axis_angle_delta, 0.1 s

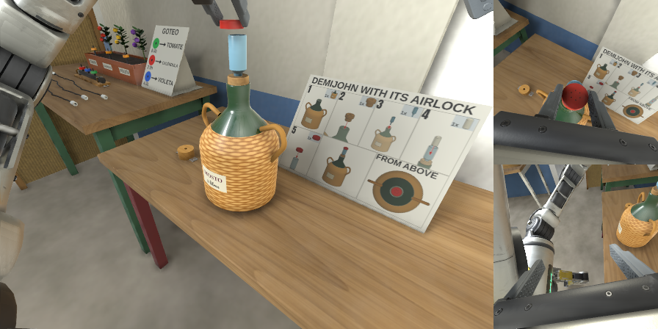R 219 8 443, -7 79 -61, 100 9 0, 110. L 519 310 420, 76 10 -65, 13 -99 -1, 43. Base. Camera 117 44 432, 71 41 -56, 50 -87 0

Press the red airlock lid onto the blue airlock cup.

right position: 0.0 0.0 0.0
left position: 2.0 0.2 -0.2; rotation: 0.23 -0.97 -0.04 0.3; gripper: 3.3
base: 0.0 0.0 0.0
